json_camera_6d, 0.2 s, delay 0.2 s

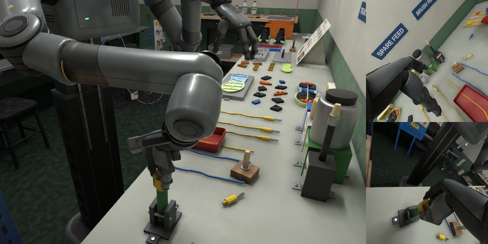R -44 111 549, -1 89 46, -40 -43 81, 30, tips 17 24 123, 26 70 125, 6 69 125, -14 43 56. L 148 -210 803, 0 89 46, -76 -30 57, 96, tips 17 13 122, 29 -106 123, 6 -107 125, -13 -41 67. Base. Camera 487, 0 -89 -46
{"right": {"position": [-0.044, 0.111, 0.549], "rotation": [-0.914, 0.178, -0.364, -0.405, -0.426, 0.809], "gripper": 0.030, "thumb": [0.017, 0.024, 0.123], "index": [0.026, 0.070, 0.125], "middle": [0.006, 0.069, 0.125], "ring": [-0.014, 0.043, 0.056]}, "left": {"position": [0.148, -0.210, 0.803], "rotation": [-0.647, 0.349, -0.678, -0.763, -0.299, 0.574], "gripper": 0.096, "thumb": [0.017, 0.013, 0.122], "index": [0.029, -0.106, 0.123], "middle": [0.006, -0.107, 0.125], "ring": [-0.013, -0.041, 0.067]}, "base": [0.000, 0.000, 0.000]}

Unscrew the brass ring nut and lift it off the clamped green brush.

{"right": {"position": [-0.044, 0.111, 0.550], "rotation": [-0.993, -0.041, 0.109, 0.116, -0.449, 0.886], "gripper": 0.040, "thumb": [0.017, 0.017, 0.123], "index": [0.027, 0.078, 0.125], "middle": [0.006, 0.077, 0.125], "ring": [-0.014, 0.042, 0.058]}, "left": {"position": [0.149, -0.210, 0.804], "rotation": [-0.647, 0.349, -0.678, -0.763, -0.299, 0.574], "gripper": 0.096, "thumb": [0.017, 0.013, 0.122], "index": [0.029, -0.106, 0.123], "middle": [0.006, -0.107, 0.125], "ring": [-0.013, -0.041, 0.067]}, "base": [0.000, 0.000, 0.002]}
